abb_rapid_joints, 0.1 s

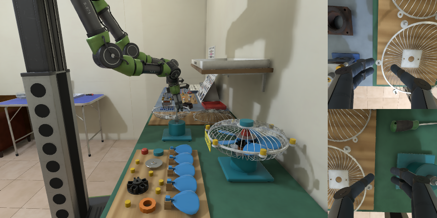R joints -29 14 69 32 -57 107, 534 70 119, 19 -4 -98, -5 -100 3, 35, tips 0 -27 146, 12 26 146, -12 26 146. L joints 26 26 53 33 -103 51, 549 374 124, 4 -3 -100, -23 -97 2, 35, tips 0 27 146, 12 -25 147, -12 -25 147. Torso joints 831. Base. Camera 335 -1019 407, 10 96 -25, 99 -11 -3
T_ROB_R: MoveAbsJ [-29.4,14.3,68.9,31.9,-57.0,106.6], vmax, fine, tool0;
T_ROB_R: g_MoveTo 35.2;
T_ROB_R: Set_thumb [0.0,-26.7,145.7];
T_ROB_R: Set_index [11.5,25.7,146.4];
T_ROB_R: Set_middle [-11.5,25.7,146.4];
T_ROB_L: MoveAbsJ [25.7,25.8,52.8,33.3,-103.2,50.5], vmax, fine, tool0;
T_ROB_L: g_MoveTo 35.5;
T_ROB_L: Set_thumb [0.0,27.1,145.8];
T_ROB_L: Set_index [11.5,-25.5,146.7];
T_ROB_L: Set_middle [-11.5,-25.5,146.7];
Set_torso [831.1];
Set_base [0.0,0.0,0.0];

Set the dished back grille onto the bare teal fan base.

T_ROB_R: MoveAbsJ [-33.3,16.1,66.0,33.2,-56.7,119.0], vmax, fine, tool0;
T_ROB_R: g_MoveTo 35.6;
T_ROB_R: Set_thumb [0.0,-26.9,145.7];
T_ROB_R: Set_index [11.5,26.0,146.5];
T_ROB_R: Set_middle [-11.5,26.0,146.5];
T_ROB_L: MoveAbsJ [25.7,24.6,53.1,32.5,-101.8,53.7], vmax, fine, tool0;
T_ROB_L: g_MoveTo 36.0;
T_ROB_L: Set_thumb [0.0,27.3,145.8];
T_ROB_L: Set_index [11.5,-25.8,146.8];
T_ROB_L: Set_middle [-11.5,-25.8,146.8];
Set_base [0.0,-0.1,0.0];
